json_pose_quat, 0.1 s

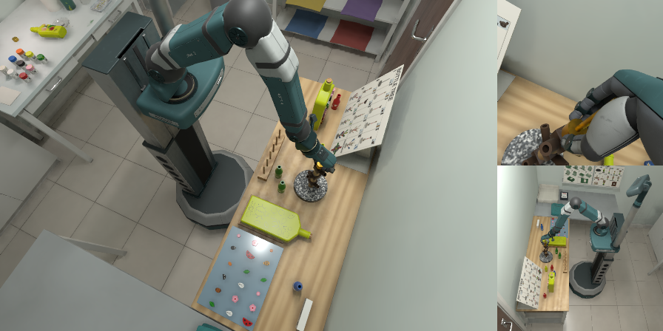R 587 32 261, -3 18 -98, 97 -23 -7, 19, tips 15 29 124, 21 62 125, 5 64 125. Base. Camera 550 -422 1163, -21 35 -91, 91 41 -6
{"arm": {"position": [0.587, 0.032, 0.261], "rotation": [0.080, -0.782, -0.617, -0.046], "gripper": 0.019, "thumb": [0.015, 0.029, 0.124], "index": [0.021, 0.062, 0.125], "middle": [0.005, 0.064, 0.125]}, "base": [0.000, 0.000, 0.000]}

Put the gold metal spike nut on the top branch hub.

{"arm": {"position": [0.586, 0.030, 0.262], "rotation": [0.126, -0.854, -0.469, -0.188], "gripper": 0.004, "thumb": [0.017, 0.041, 0.121], "index": [0.020, 0.054, 0.123], "middle": [0.005, 0.060, 0.124]}}
